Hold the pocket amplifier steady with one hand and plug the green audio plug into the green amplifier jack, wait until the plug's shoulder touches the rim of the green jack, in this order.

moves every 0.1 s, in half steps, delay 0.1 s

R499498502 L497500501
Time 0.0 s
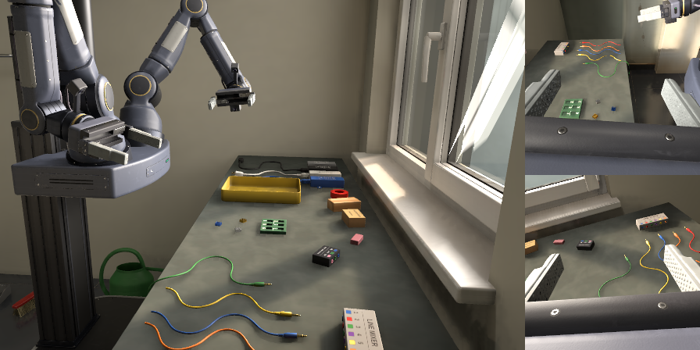C514 R443539445594524474472508404110e392447452 L476525560494518402401511508110e439449629

R509506497501498503500 L508508481502494501500
R524516490500496507460 L525522449505486503472
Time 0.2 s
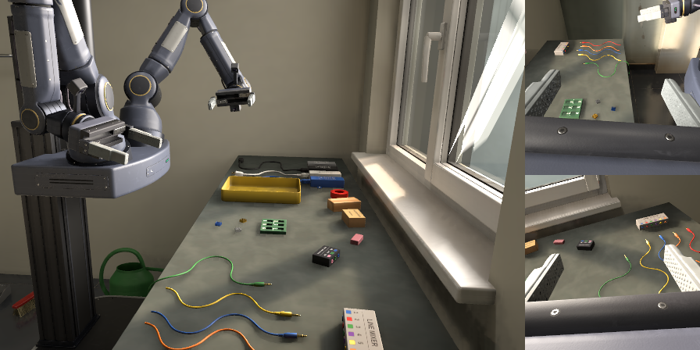C514 R444540445593525475472508404110e392447452 L477526558496518402401511506110e440449629

R537526484501494513460 L536534425507480504500
R544530481501492517460 L541540417507478504500
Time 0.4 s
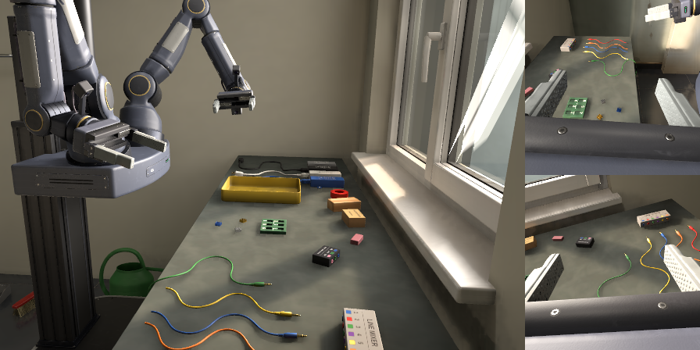C514 R448543443593530477474507404099e394447452 L481529550502520402400509500082e444450626

R546530482499490516460 L542540415507476507500
R547530481499490516460 L543542414507474507500
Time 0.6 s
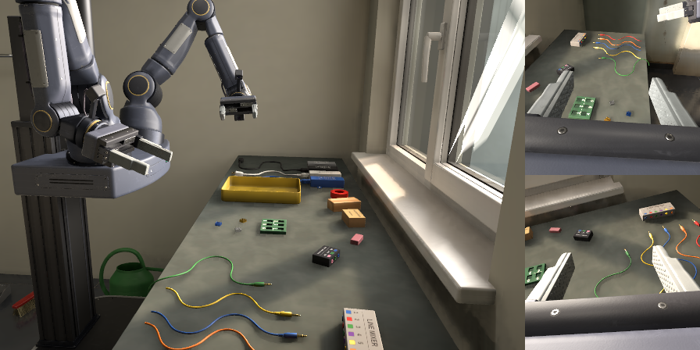C514 R454546441592535481477505403070e396448452 L486534540510523403401506491082e450453622

R544530481501492517460 L541540417507474504500
R543530483501492517464 L541540417508476506500
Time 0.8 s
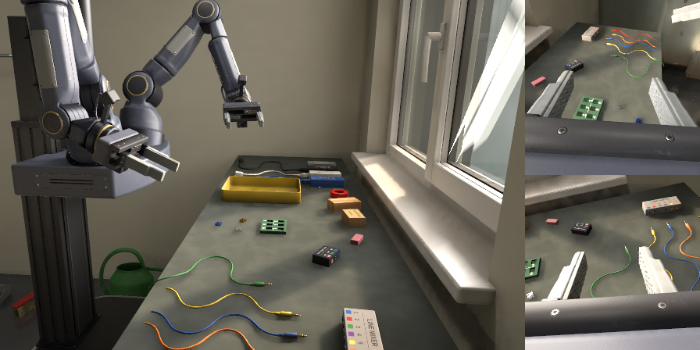C514 R459550439590541484481504402041e398448451 L491539531519526405402504482082e455456617

R543530483501492517500 L541540417508476506500
R546532482501492517500 L542540415508474506500e535526420
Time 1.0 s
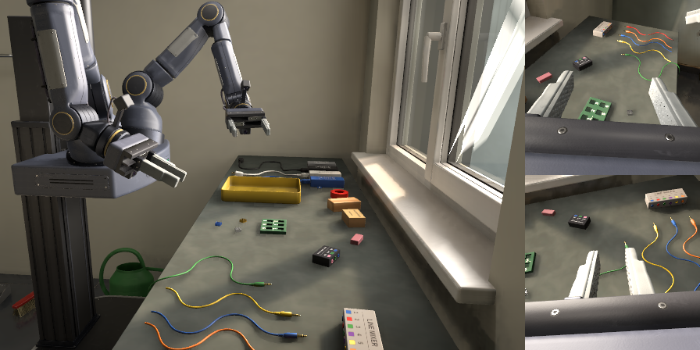C514 R464553437587547487484503401020e400449450 L496543522526529408404503474082e460459611

R545532480501492517500 L542540415508474506500e528524408
R544532481499492516500 L543540418508476506500
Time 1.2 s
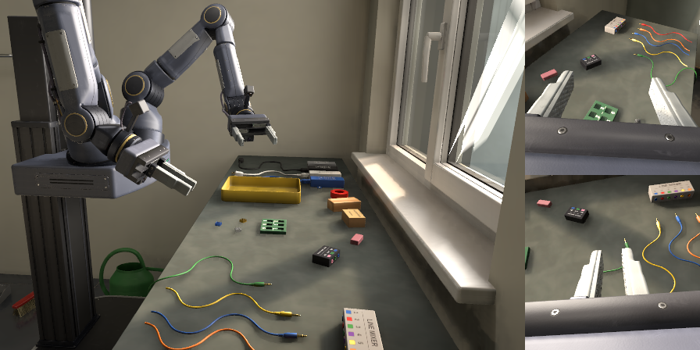C514 R470557434584553490486502401020e403451448 L501548512533533412406501465082e464462601

R543534483499492516500 L542544420507476504500
R543536483500492514500 L542546420507474504500
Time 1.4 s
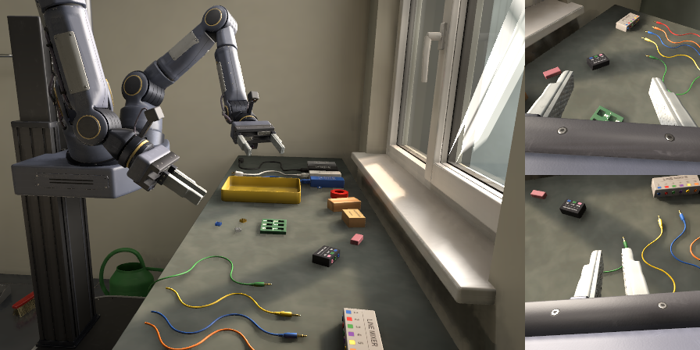C514 R475561432581558492490501401020e406453446 L506553503540536416410500457082e466466590

R540536483500492514500 L542546420508474506500
R537538484500492514500 L540546423508476506500
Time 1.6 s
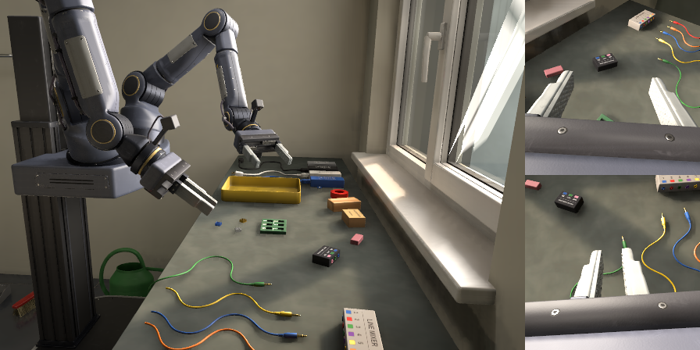C514 R480566430578562495493501400020e409456444 L511558494547539421414499449082e466469579

R535536487500492514500 L537548431507478504500e471536382
R528534490499494512500 L532548442507480504500e429530351
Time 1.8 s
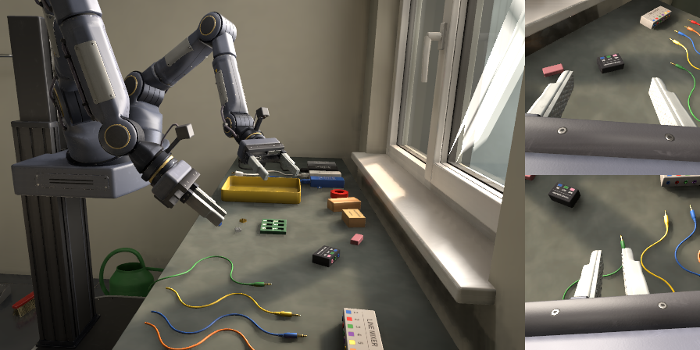C514 R484570429575566497496500400020e413459442 L515564486552542426418499442082e464473566

R526532491499496509500 L528544444505482503500e384542321
R524534490499496509500 L529540442504482501500e361576323
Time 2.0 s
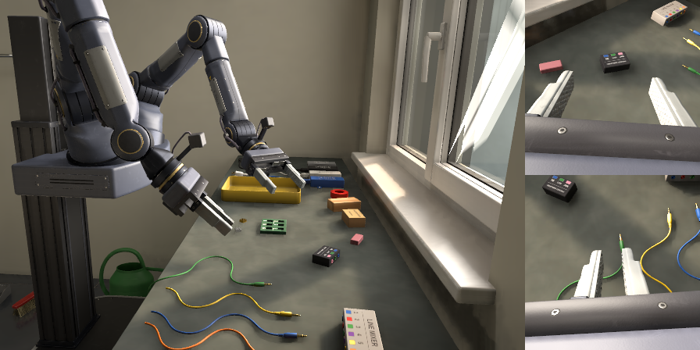C514 R487574427572569498498500400020e415462440 L519570480556545430422498437082e452477547

R526538491501494510500 L531544439506482502500e368610352
R526538491501494510500 L532546435506482502500e405626398
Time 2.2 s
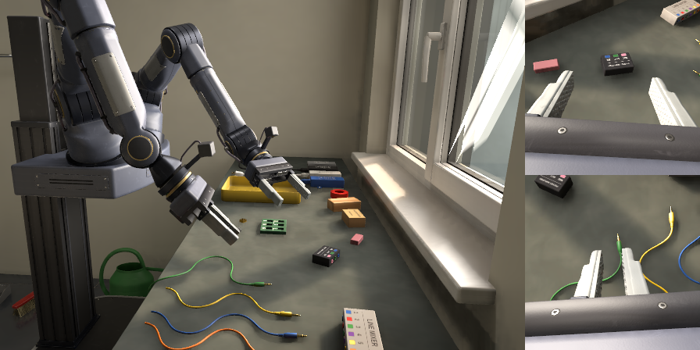C514 R490579426570572500500500400020e418465438 L523575473559548435427499432082e439489530

R524536490499496509500 L532552435503480502500e449618444
R522530493500496507500 L527550441503482502500e482602473
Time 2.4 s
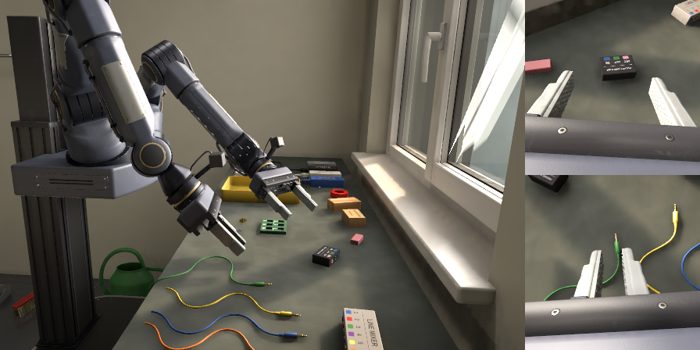C514 R493583425567574501502500400020e421469436 L527581466563549440432499427082e434502524

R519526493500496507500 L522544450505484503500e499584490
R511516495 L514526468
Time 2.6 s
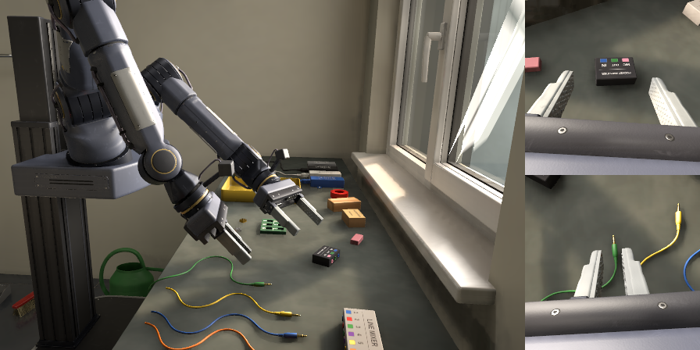C514 R496586424565576502504500400020e424472435 L529586460566552445436500423082e434511523

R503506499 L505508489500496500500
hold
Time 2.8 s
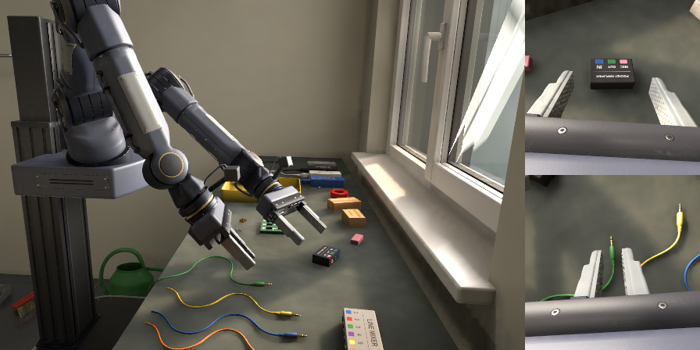C514 R496587423564576502504500400020e424473435 L530588459567552446437500422082e435513523

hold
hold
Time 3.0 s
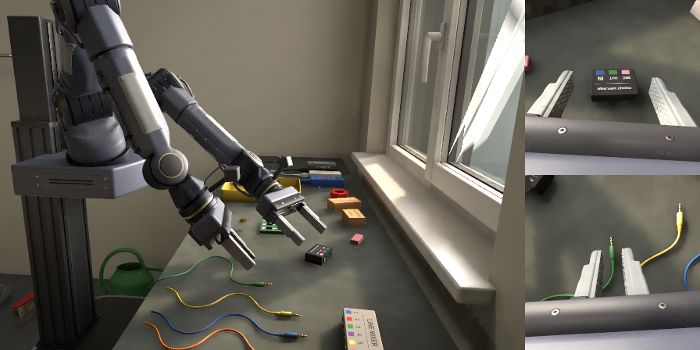C514 R496587423565576502504500400020e424473435 L530588459567552446438500422082e435513523

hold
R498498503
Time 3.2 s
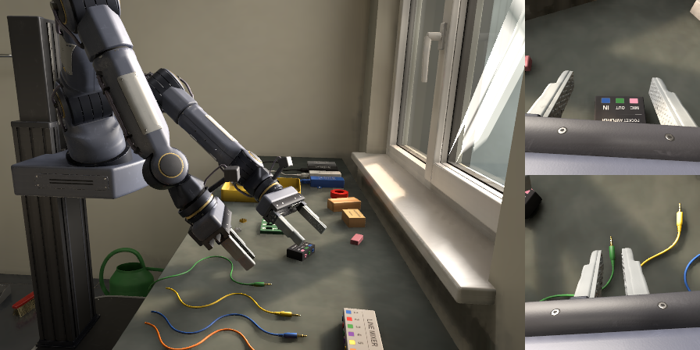C514 R496587423565576502504500400020e424473435 L530588459567552446438500422082e435513523

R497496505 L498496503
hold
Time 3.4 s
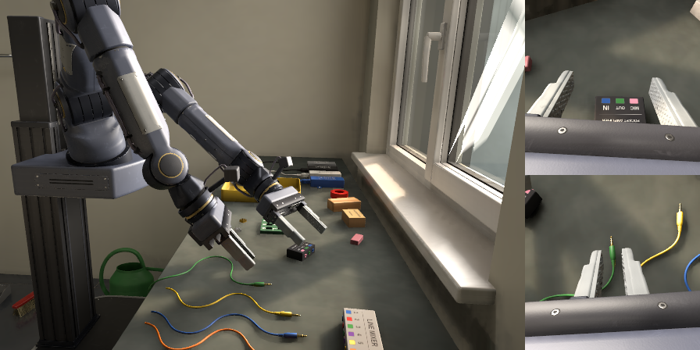C514 R496587424565576502504500400020e424473435 L530588459567552447438500422082e434513523

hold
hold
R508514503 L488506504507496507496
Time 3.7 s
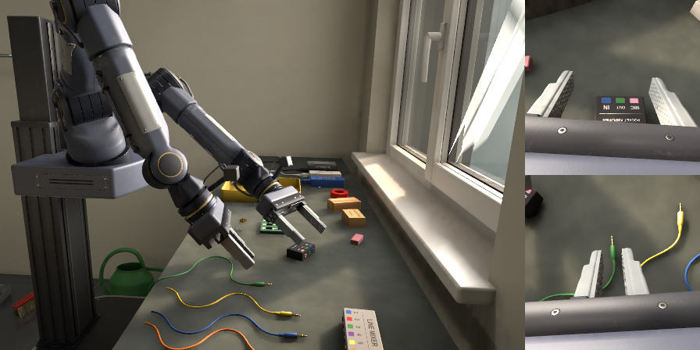C514 R496587424565576502504500400020e424472435 L530588459567552446438500422082e434513523

R515532503500498500500 L477514506513494516500
R517538504 L472518505515494520500
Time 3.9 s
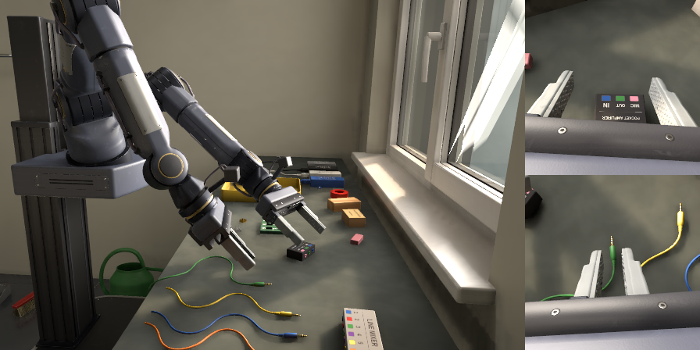C514 R497590424565576503504500400020e426476434 L528589459566556450439500421082e438509525

R515532503 L474522507515494520500e564476538
R511522502 L482524505512496515500
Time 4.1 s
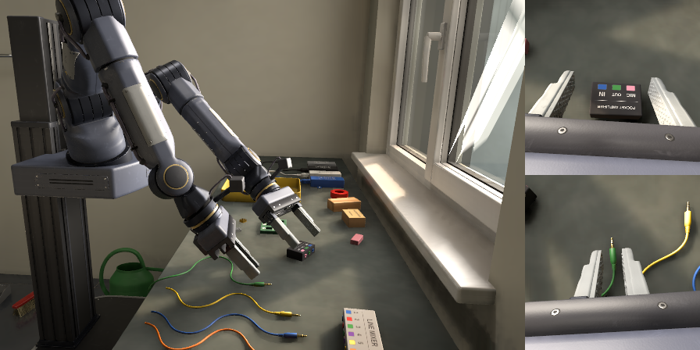C514 R499594424564576503505500400020e428480433 L525592459562564455441500419078e444506529

R508516503 L489524505507496512500
R503508502 L492518504504498508500
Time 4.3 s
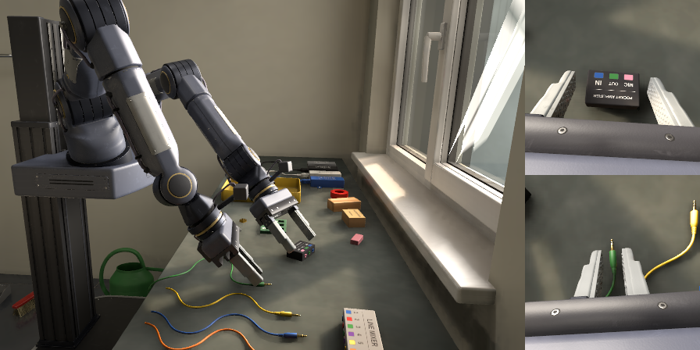C514 R500597424564576503505500400020e429482432 L524594460559569458442500418078e448507531

hold
hold
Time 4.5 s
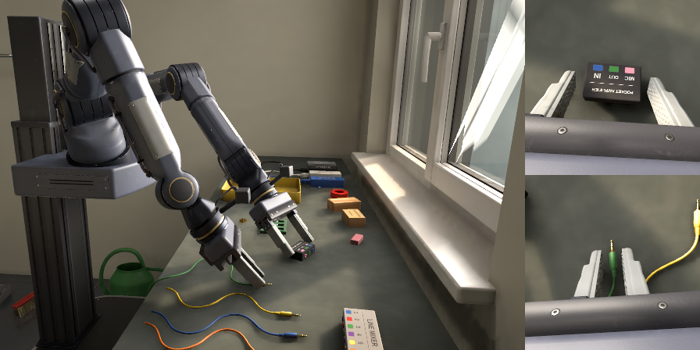C514 R501597424564576503504500400020e429482432 L524596460558571460443500418078e449508532

R498498503500500500480 L496498502500500500460
L496498502500500500460
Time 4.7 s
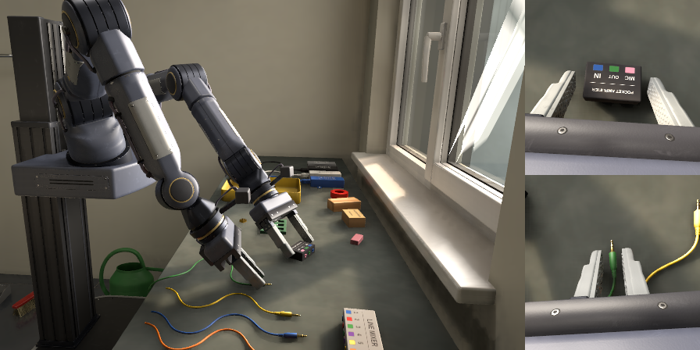C514 R501597424564576503504500400020e429482432 L524596460558571460443500418078e449508532

L499498502500500500460
L499498502
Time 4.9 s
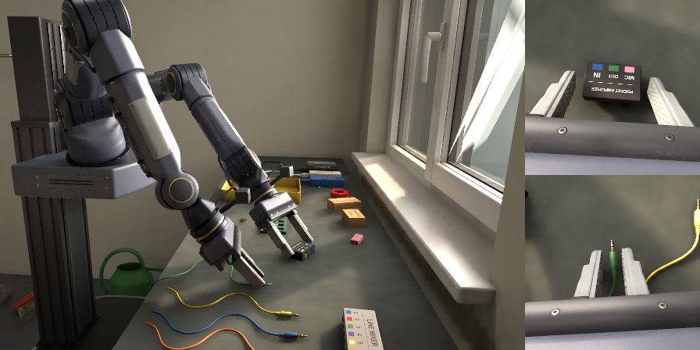C514 R501597424564576503504500400020e429482432 L523596460558571460443500418078e449508532

L498498503498500499460
L498498503498500499460
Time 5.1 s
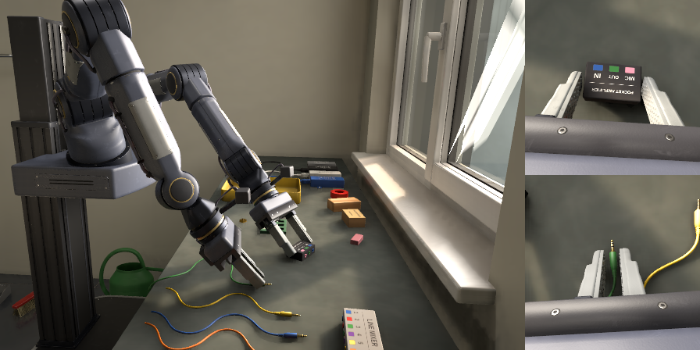C514 R501597424564576503504500400007e429482432 L524596460558571460443500418060e448508531

L499498502500500500490
L499498502500500500490
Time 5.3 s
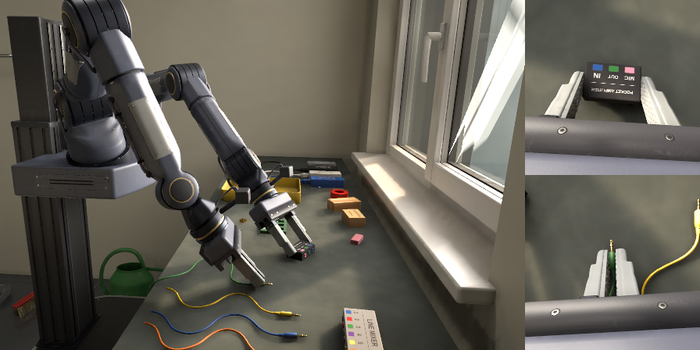C514 R501597424564576503504500400007e429482432 L524596460558571460443500418060e448508531

L499498502500500500490
hold
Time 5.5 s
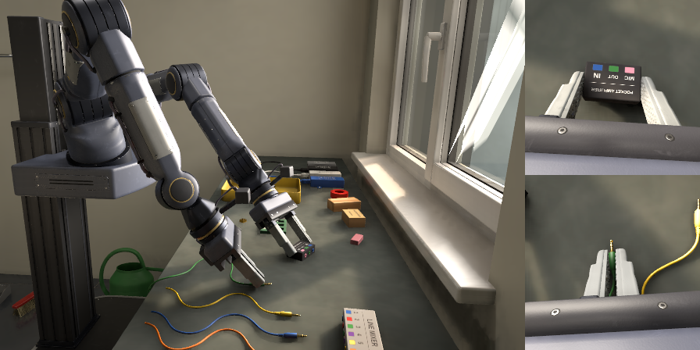C514 R501597424564576503504500400007e429482432 L524596460558571460443500418060e449508531

hold
hold
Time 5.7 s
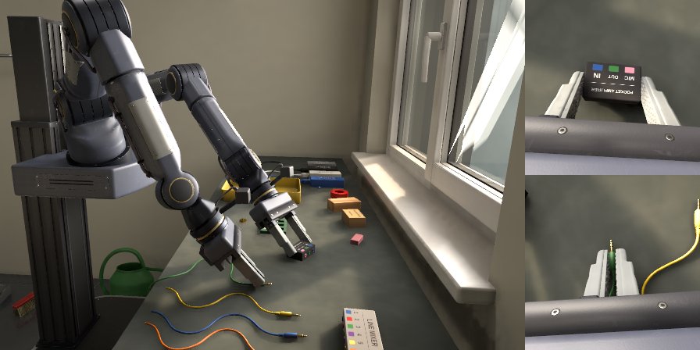C514 R501597424564576503504500400007e429482432 L524596460558571460443500418060e449508532

hold
R501476506500494500500 L492498504500510500500
R504456508500488500500 L487498506500520500500
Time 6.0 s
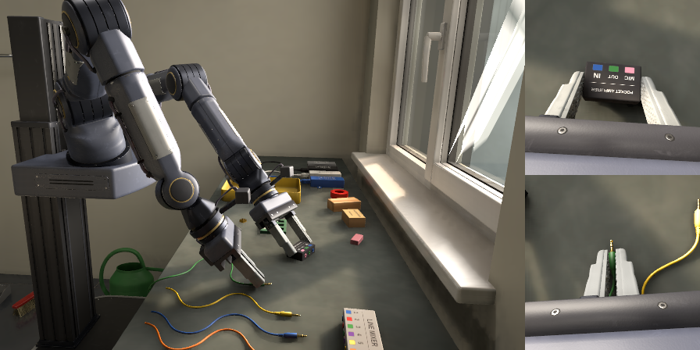C514 R501596424564576504506500400007e429481432 L523596460557571458441500420059e449507532

R507462514498478499500 L484500509500526500500
R510482521500468500500 L486500510500528500500
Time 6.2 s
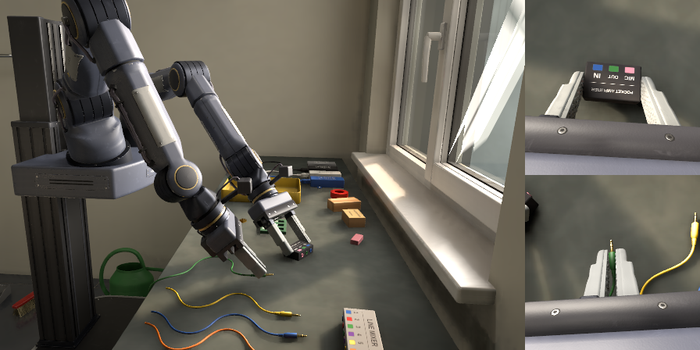C514 R502592425564576507511500401007e429478434 L522596460554571454435500424059e450506533

R510494524500464500500 L484500509500530500500
R509498523500464500500 L482500509500530500500
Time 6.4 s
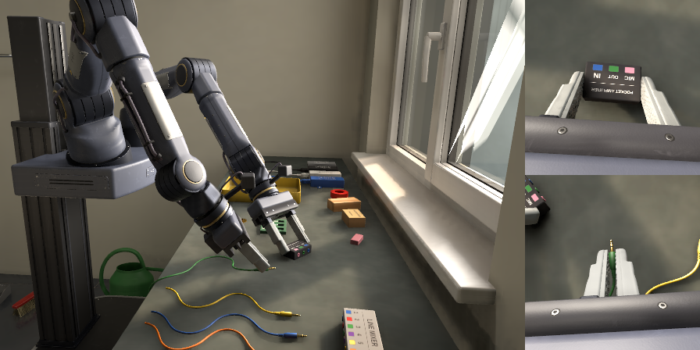C514 R503591427563576516524500403007e431477436 L521596461548571449427500432059e454504537

R508498520500466500500 L481500511500530500500
R508498520500466500500 L481500511500532500500
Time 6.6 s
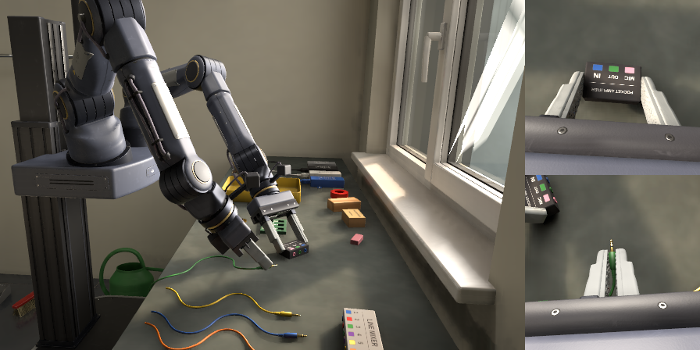C514 R504591430559576526540500408007e436479438 L518596462541571442418500443059e463503546

R509500523500466500500 L481500511500534500500
R509498523500466500500 L482500512500532500500
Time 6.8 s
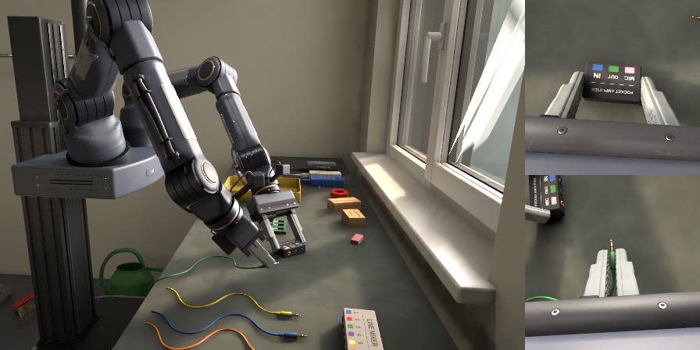C514 R505591432555577533552500415007e438480439 L516596463533571438411500454059e471507556

R509498523500466500500 L482500512500532500500
R507498519500466500500 L483498511499532502500
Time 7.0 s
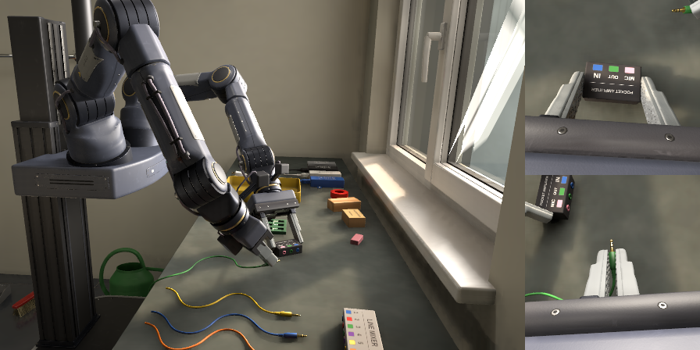C514 R506591435550577540563500422007e441482439 L515596463525571434407501464059e476513565

R507500519500466500500 L486498510499530502500
R508498520500466500500 L486498510500528500500
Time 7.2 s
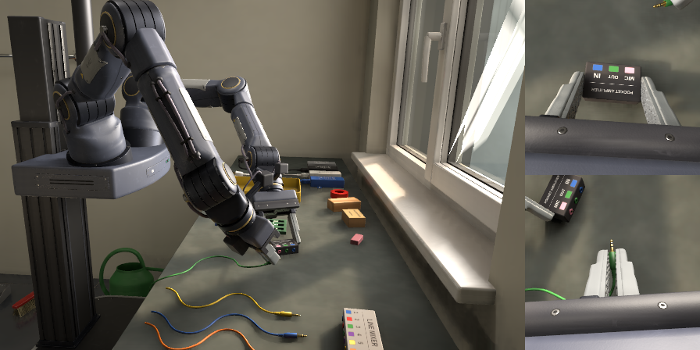C514 R507591437544577546572500431007e443484440 L513596464517571432403500475059e479521571

R507498522500464500500 L484498509498526499500
R507498519500466500500 L488498507498522499500
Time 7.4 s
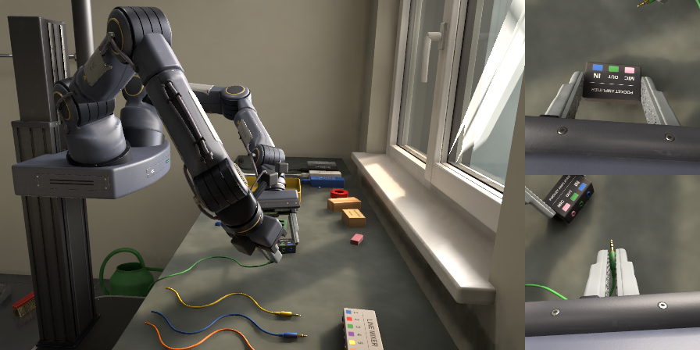C514 R508591439537577552581500441007e445487441 L512596465511571430401500485059e480526575

R507500519500466500500 L494498506500514500500
R507500519500466500500
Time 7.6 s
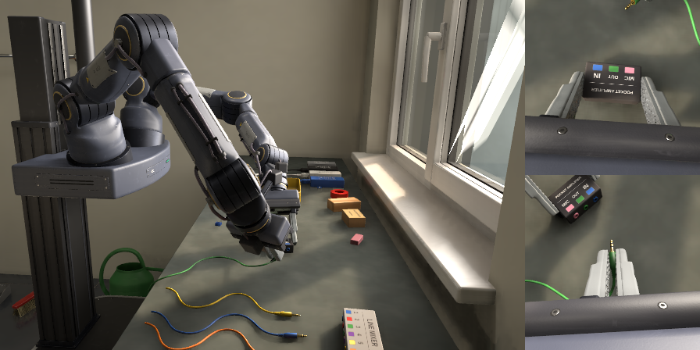C514 R509591441530577557588501453007e448490442 L511596465506571430400500491059e480529576

R507498519501464498500
R507498519501466498500
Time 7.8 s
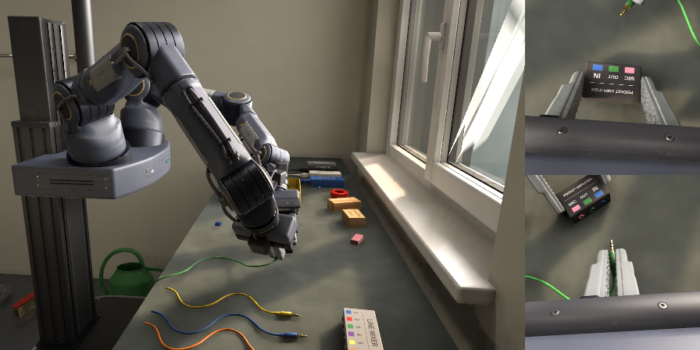C514 R510591443522576561594500466007e451494443 L511596466506571430400500491059e480529576

R507498519500466500500
R507498519498466499500
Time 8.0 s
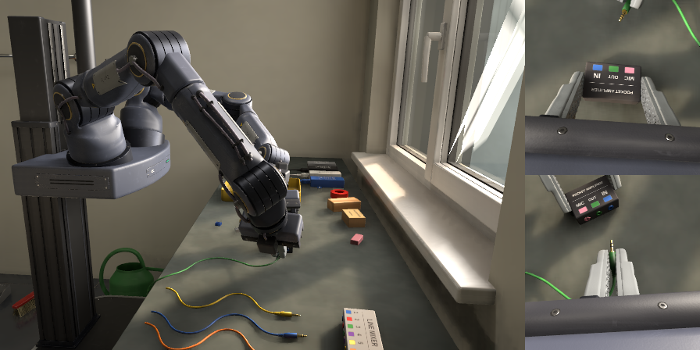C514 R511591445514576563598500478007e453497444 L511596466506571430400500491059e480529576

R507498519498466499500
R505500518500466500500
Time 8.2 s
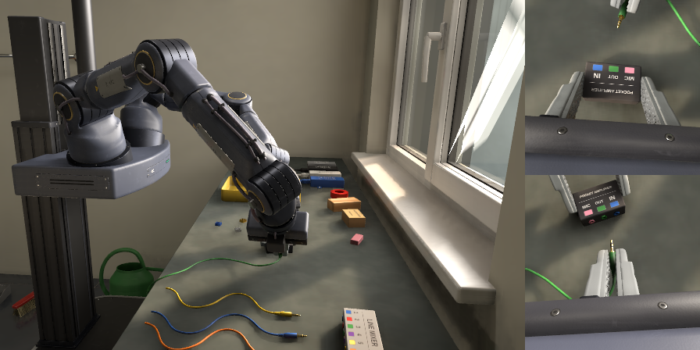C514 R512591446506577564600500491007e456500446 L511596466506571430400500491059e480529576

R503508517500470500500
R504514519500476500500
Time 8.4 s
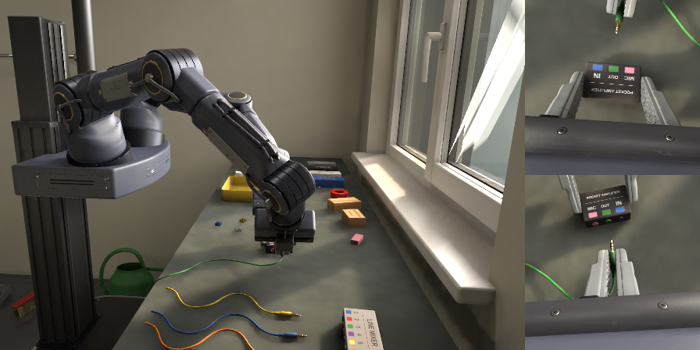C514 R512592448500577564600500501007e457503446 L511596466506571430400500491059e480529576

R501514524500488500500
R497514527
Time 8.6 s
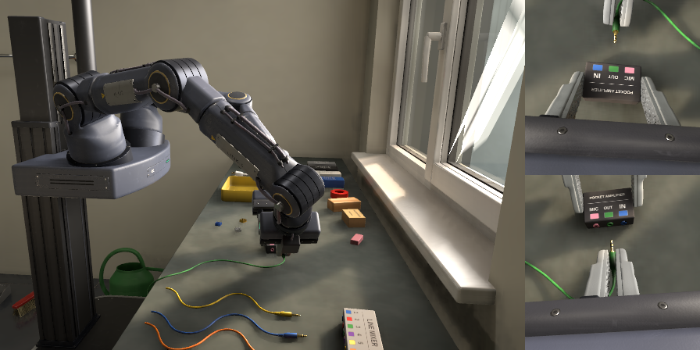C514 R512594451494577564600500509007e460507449 L511596466506571430400500491059e480529576

R498508518
hold
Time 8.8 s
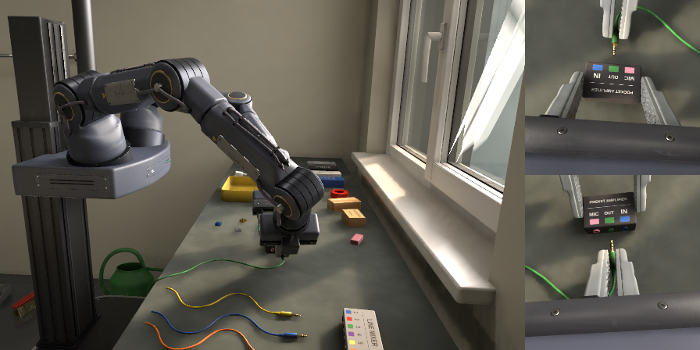C514 R512596452494577564600500508007e460507449 L511596466506571430400500491059e480529576

hold
hold
R496498507
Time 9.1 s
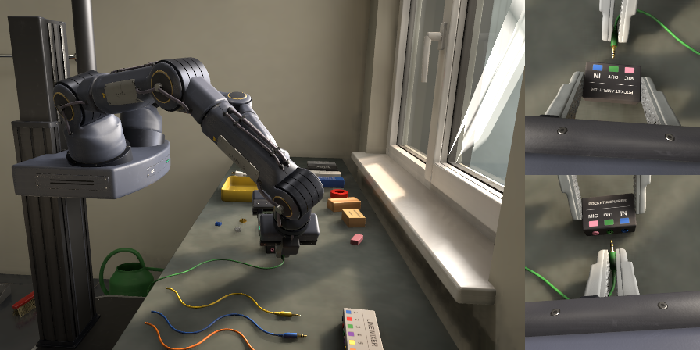C514 R512596453495577564600500508007e460507449 L511596466506571430400500491059e480529576

R494498513
R496498514
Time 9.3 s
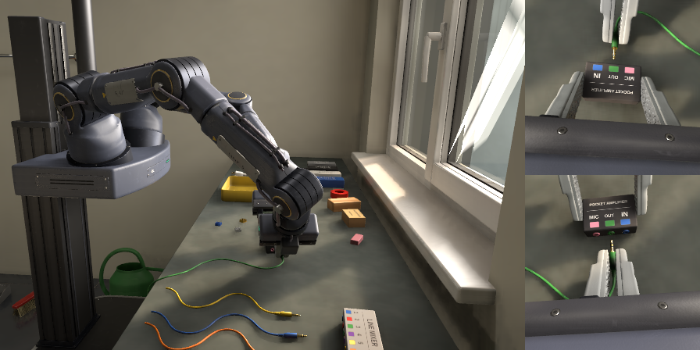C514 R512596454495577564600500508007e460506449 L511596466506571430400500491059e480529576

R497498512
R498498513
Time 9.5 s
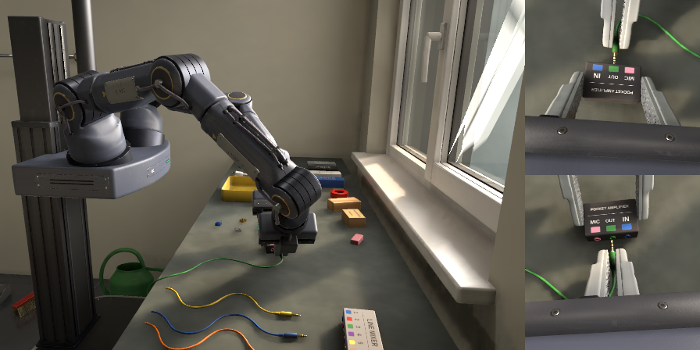C514 R512596455495577564600500508007e460505450 L511596466506571430400500491059e480529576

R497498515
R496498517 L497498501
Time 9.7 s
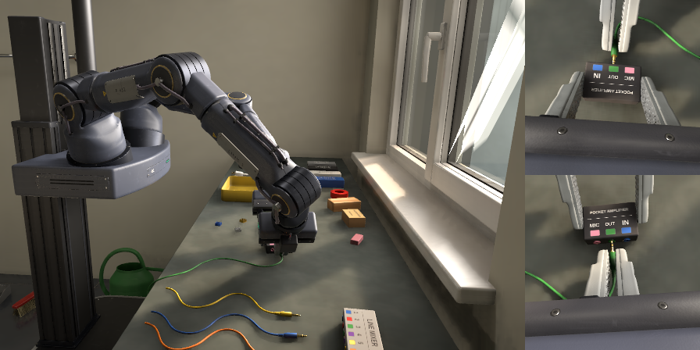C514 R512596456495577564600500508007e460504450 L511596466506571430400500492059e480529576

R498498518 L498498499
R498498518 L498498496
